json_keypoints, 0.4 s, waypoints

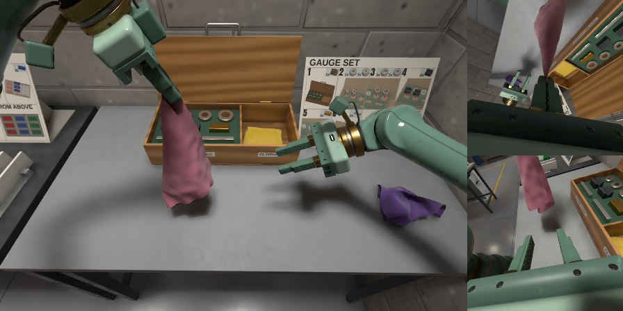R 432 -109 222, 2 88 -47, 100 -3 -1, 40. L 426 97 398, 16 -36 -92, 94 33 3, 2. Base. Head 0 50. Camera 126 0 602, 64 0 -77, 0 -100 0
{"right": {"points": [428.9, -214.7, 278.6, 401.7, -107.9, 222.6, 461.6, -109.6, 222.2]}, "left": {"points": [407.5, 140.1, 508.9, 436.6, 100.7, 398.8, 415.9, 93.6, 398.1]}, "base": [0.0, 0.0, 0.000], "head": [-0.002, 0.872]}

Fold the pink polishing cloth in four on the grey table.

{"right": {"points": [426.4, -209.5, 252.4, 399.0, -97.8, 207.1, 458.8, -99.4, 206.4]}, "left": {"points": [418.5, 137.0, 513.8, 431.7, 100.2, 400.0, 411.7, 99.5, 399.6]}, "base": [-0.3, 0.2, 0.000]}
